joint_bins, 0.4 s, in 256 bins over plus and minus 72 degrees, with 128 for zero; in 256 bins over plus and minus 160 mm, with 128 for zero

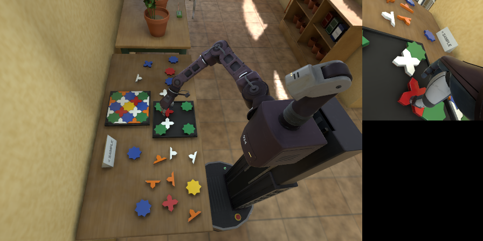R joints 58 84 -98 92 129 -24 -67, 389 -386 47, 0 0 -100, 76 65 0, 29, tips 12 10 105, 12 68 105, 5 37 62, -8 34 55, -18 33 50. Torso joints 739. Base. Camera 455 254 979, -12 -52 -85, -99 14 6

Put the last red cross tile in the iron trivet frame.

138 118 118 154 42 137 221 94 128 128 128 128 128 128 128 128 128 128 128 128 128 128 128 128 128 128 128
